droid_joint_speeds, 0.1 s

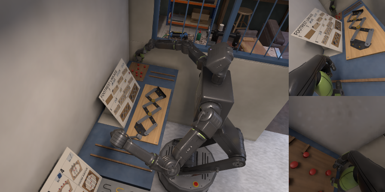R joints 81 63 -90 58 84 -45 11, 591 -548 857, -1 0 -100, 98 -22 -1, 24, tips 15 27 124, 24 66 126, 6 66 125, -10 40 66, -22 39 60. L joints 43 47 -11 85 -97 100 129, 490 338 920, 0 0 -100, -38 93 0, 18, tips 17 -24 106, 17 -70 108, 6 -43 74, -10 -40 66, -21 -39 60. Torso joints 367. Base. Camera 270 936 1950, 12 -69 -71, -98 -21 4

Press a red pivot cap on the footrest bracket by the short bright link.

[0.00, 0.00, 0.00, 0.00, 0.00, 0.00, 0.00, 0.75, 0.000, 0.000, 0.000, 0.000, 0.000, 0.000, 0.000, 0.000, 0.000, 0.000, 0.000, 0.000, 0.000, 0.000, 0.000, 0.00, 0.00, 0.00, 0.00, 0.00, 0.00, 0.00, 0.81, 0.000, 0.000, 0.000, 0.000, 0.000, 0.000, 0.000, 0.000, 0.000, 0.000, 0.000, 0.000, 0.000, 0.000, 0.000, 0.000, 0.000, 0.000, 0.00]
